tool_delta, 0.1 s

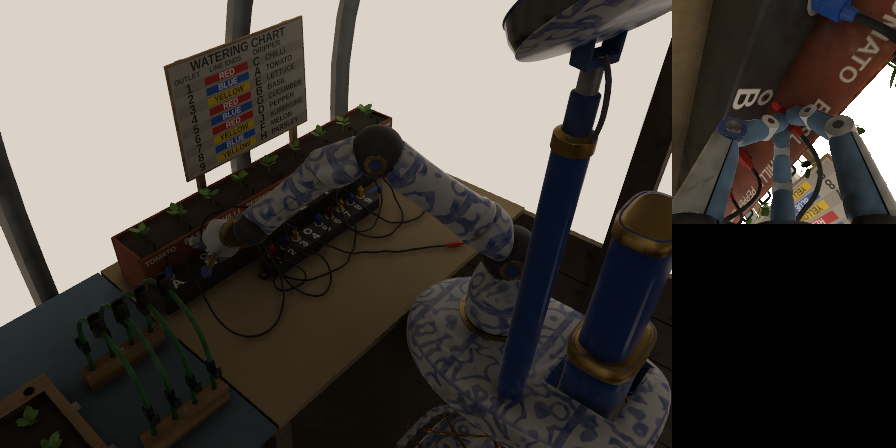R -326 935 1121, -56 63 54, -45 -78 44, 2, tips 0 -4 143, 11 4 146, -11 3 146. Base. Camera 1037, -1 62 79, 100 1 0

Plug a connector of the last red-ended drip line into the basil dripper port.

R500499501500500500501t500509494i480491487m521491486 B500500500
